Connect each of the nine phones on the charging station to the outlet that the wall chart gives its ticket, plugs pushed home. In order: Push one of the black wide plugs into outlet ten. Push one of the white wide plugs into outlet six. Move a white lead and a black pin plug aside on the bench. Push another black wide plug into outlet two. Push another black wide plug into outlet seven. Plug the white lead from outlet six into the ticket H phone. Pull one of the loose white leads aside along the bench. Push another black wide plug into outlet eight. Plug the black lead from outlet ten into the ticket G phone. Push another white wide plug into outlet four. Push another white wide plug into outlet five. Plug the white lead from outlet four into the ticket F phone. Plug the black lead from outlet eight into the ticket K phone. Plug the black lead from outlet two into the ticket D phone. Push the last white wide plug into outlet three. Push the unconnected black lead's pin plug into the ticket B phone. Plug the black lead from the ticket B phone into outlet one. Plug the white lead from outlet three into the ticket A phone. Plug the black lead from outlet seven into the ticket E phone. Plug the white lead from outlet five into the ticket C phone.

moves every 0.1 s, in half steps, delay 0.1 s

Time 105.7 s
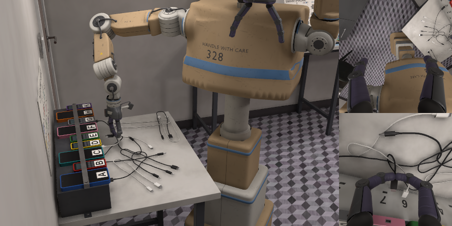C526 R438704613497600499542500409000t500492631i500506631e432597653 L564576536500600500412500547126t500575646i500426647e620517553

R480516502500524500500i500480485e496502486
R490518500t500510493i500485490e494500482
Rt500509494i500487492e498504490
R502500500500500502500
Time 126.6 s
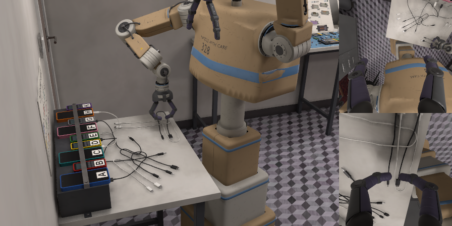C526 R491702646502600496596499527014t500484630i500515630e454611683 L526576554500600500447500585126t500575646i500426647e583517541

hold
R502514508500502500500
R502532518500506502500
R502542524502506502500
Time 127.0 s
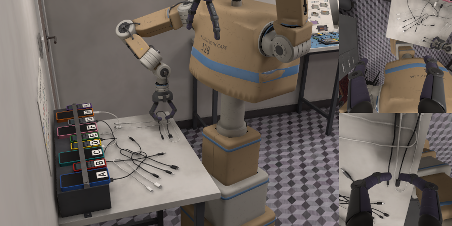C526 R491705648502600496596499526014t500484630i500515630e455613686 L526576554500600500447500585126t500575646i500426647e583517541

R502546522502506502500
R502542514
R502534506
R502516502
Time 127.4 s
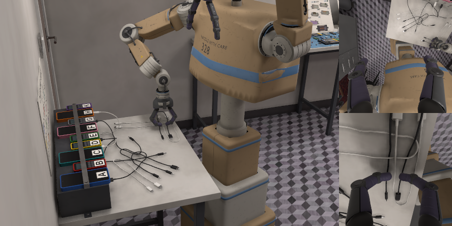C526 R491714652501600497597500523014t500484630i500515630e458618690 L526576554500600500447500585126t500575646i500426647e583517541

hold
hold
Rt500504500i500496500
hold
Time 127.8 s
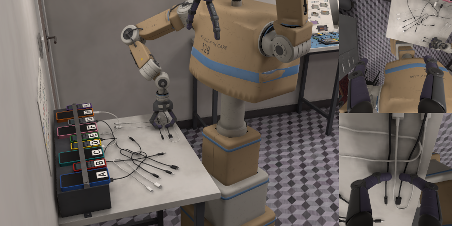C526 R491716652501600497597500523014t500484630i500515630e459618691 L526576554500600500447500585126t500575646i500426647e583517541

Rt500504500i500496500
R504500498t500503500i500496500
Rt500503501i500496501
R502498498t500503501i500496501
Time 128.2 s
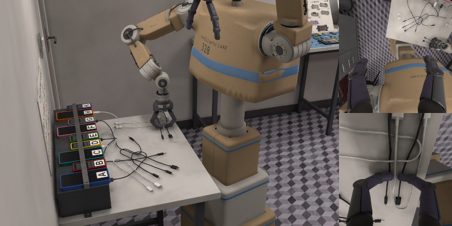C526 R491716652501600497597500523005t500489629i500510630e459618690 L526576554500600500447500585126t500575646i500426647e583517541

Rt500503501i500496501
Rt500504500i500495500
Rt500504500i500495500
Rt500505500i500499500
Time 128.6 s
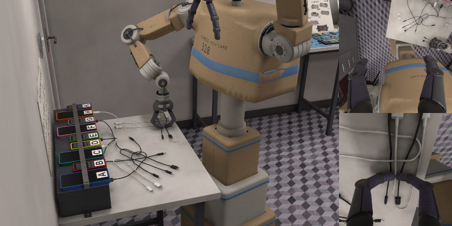C526 R491716652501600497597500523000t500492631i500508631e458618690 L526576554500600500447500585126t500575646i500426647e583517541

Rt500502498i500496498
Rt500503497i500493496
hold
hold
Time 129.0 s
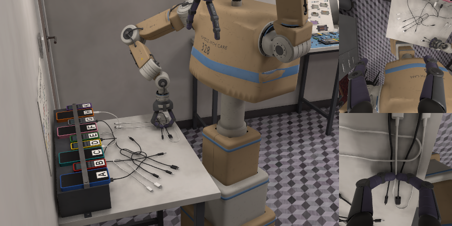C526 R491716651501600497597500523000t500492630i500507631e458618690 L526576554500600500447500585126t500575646i500426647e583517541

hold
hold
R502486498
R502472494
